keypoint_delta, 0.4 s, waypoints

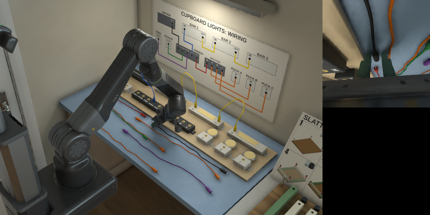R -9 1216 1434, -41 81 42, -72 0 -69, 21. Camera 1233, 1 61 79, 100 -1 0

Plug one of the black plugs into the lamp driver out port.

R500501500485499486515499515
